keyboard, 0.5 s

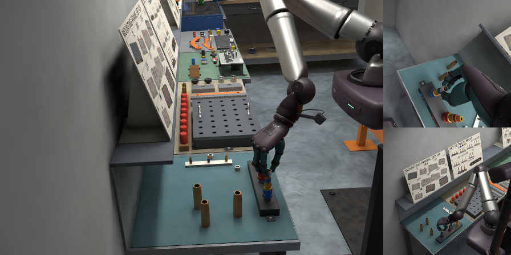R 181 623 962, -3 100 -1, -86 -3 -51, 11, tips 15 32 124, 23 59 125, 6 58 126, -10 43 55, -22 42 51. Base. Camera 753, -3 45 89, 100 6 0

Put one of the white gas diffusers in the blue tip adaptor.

> f9 x11
